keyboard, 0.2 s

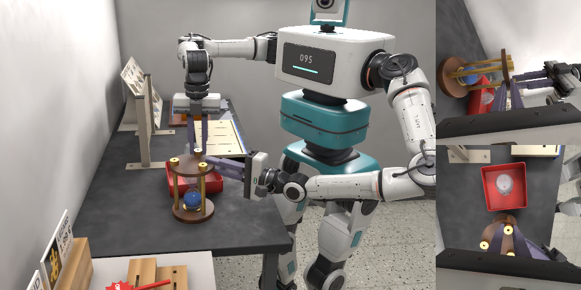R -57 459 964, 0 100 0, 100 0 -4, 24. L -19 485 924, -86 0 50, 0 -100 0, 10. Base. Camera 645, 0 42 91, 100 0 0

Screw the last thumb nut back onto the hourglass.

R> e6 x24 L> x9
